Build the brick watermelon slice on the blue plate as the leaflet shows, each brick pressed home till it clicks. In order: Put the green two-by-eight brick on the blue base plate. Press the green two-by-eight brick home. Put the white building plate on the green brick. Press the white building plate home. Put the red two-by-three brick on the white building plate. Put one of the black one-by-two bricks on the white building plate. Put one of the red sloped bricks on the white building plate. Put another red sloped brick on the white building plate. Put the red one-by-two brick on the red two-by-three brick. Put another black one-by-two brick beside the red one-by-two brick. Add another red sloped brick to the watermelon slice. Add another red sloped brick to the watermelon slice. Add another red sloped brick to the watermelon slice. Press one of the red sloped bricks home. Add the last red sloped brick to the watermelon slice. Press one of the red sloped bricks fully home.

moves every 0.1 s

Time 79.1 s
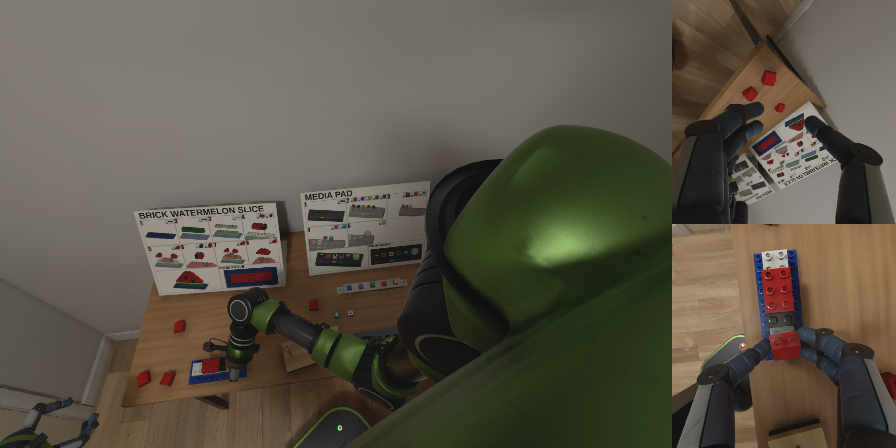C552 R428724298461592498489497599027t500480645i512522646m488524646e523658277 L358693264498576564427455551045t500532645i512470647m488469647e456658196

hold
hold
R497499498501504499500
R495499496502507498500
R495500496
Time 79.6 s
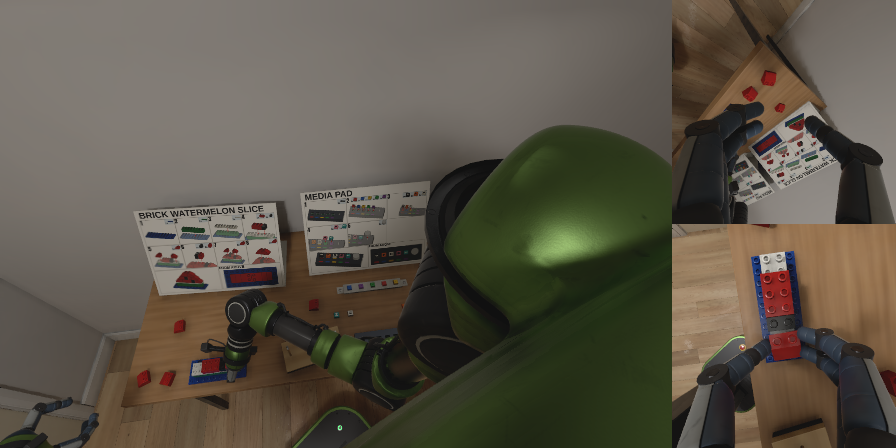C552 R426724298463593501493496600027t500480645i512522646m488524646e522658277 L358693264498576564427455551045t500532645i512470647m488469647e456658196

R498501498501504499500
R500502499
hold
R501502500
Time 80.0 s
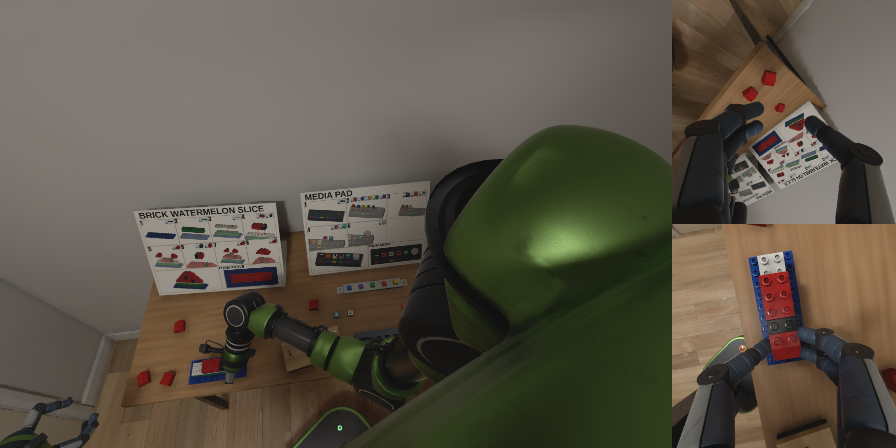C552 R426725298463593502496496600027t500480645i512522646m488524646e522658277 L358693264498576564427455551045t500532645i512470647m488469647e456658196

R501502500
R501505500
R500507499
R500509499
